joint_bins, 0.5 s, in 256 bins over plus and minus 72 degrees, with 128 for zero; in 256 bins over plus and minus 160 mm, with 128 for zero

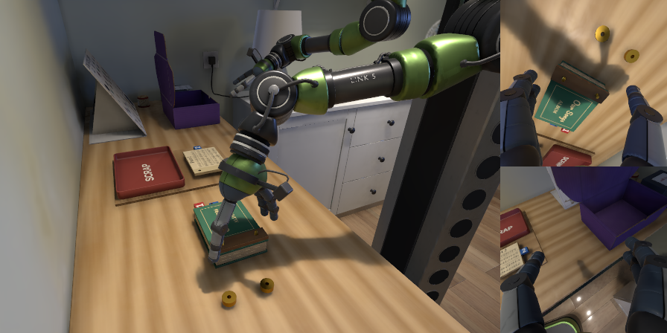R joints 57 -15 95 64 -84 16, 418 -424 169, 78 -21 -59, -25 -97 1, 120, tips 0 -69 146, 12 68 147, -12 68 147. L joints -5 -2 82 -33 -55 -121, 482 230 72, -2 -1 -100, 76 64 -2, 126, tips 0 75 145, 12 -74 146, -12 -74 147. Torso joints 831. Base. Camera 543 636 423, -15 -87 -47, -99 16 2

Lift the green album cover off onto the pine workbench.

128 128 128 128 128 128 242 128 128 128 128 128 128 128 128 128 130 127 128 150 143 87 255 128 128 128 128 128 128 128 128 128 128 128 128 128
